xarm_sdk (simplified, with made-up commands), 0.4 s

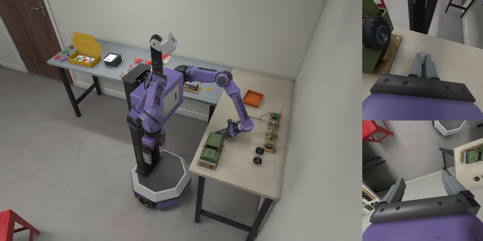R 354 -476 1262, 0 0 -100, 0 100 0, 94. L 418 166 800, -77 -18 -61, -23 97 0, 12. Base. Camera 785 -1008 2134, -35 61 -71, 87 50 0
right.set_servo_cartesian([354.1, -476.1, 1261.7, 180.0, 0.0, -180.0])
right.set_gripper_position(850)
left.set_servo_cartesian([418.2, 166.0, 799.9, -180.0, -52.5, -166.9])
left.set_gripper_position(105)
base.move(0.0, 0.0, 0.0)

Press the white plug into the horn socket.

right.set_servo_cartesian([353.8, -476.0, 1261.9, 180.0, 0.0, -180.0])
left.set_servo_cartesian([429.6, 195.0, 848.0, -179.5, -35.7, -168.2])
left.set_gripper_position(0)
base.move(-0.1, 0.0, 0.0)
